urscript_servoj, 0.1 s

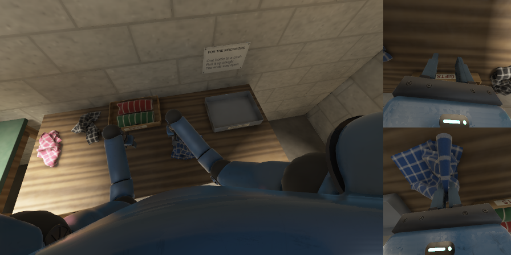R joints -28 15 83 0 -97 28, 475 -4 124, 0 0 -100, 0 100 0, 13. L joints 9 3 96 1 -91 -18, 482 271 117, 14 0 -99, 17 99 2, 43. Torso joints 840. Base. Camera 94 -13 928, 47 -9 -88, -19 -98 0
servoj([-0.4920, 0.2566, 1.4441, -0.0012, -1.6989, 0.4926]) # right
rq_move(219) # right
servoj([0.1495, 0.0539, 1.6775, 0.0232, -1.5970, -0.3191]) # left
rq_move(139) # left
set_torso([0.840])
set_base([0.000, 0.000, 0.0000])

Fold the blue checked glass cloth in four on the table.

servoj([-0.4840, 0.2601, 1.4289, -0.0013, -1.6870, 0.4848]) # right
rq_move(229) # right
set_base([0.000, 0.000, 0.0001])
